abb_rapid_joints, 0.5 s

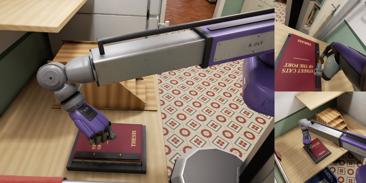R joints -39 83 275 26 -110 -134, 522 466 91, 0 0 -100, -100 7 0, 3, tips 17 30 104, 18 65 104, 7 33 70, -8 29 64, -17 31 57. Torso joints 699. Base. Camera 288 774 576, 29 -73 -62, -92 -40 4
MoveAbsJ [-38.9,83.5,275.4,26.1,-110.4,-133.7], vmax, fine, tool0;
g_MoveTo 3.3;
Set_thumb [17.3,30.4,104.1];
Set_index [18.0,64.6,104.4];
Set_middle [6.8,32.8,70.5];
Set_ring [-7.8,28.8,64.2];
Set_little [-17.1,30.8,56.6];
Set_torso [698.7];
Set_base [0.0,0.0,0.0];

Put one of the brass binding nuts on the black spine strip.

MoveAbsJ [-40.7,82.6,303.9,25.6,-109.8,-135.0], vmax, fine, tool0;
g_MoveTo 0.0;
Set_thumb [17.5,35.4,102.0];
Set_index [18.8,59.2,102.0];
Set_middle [6.8,32.8,71.0];
Set_ring [-8.3,29.1,63.4];
Set_little [-16.3,30.9,57.2];
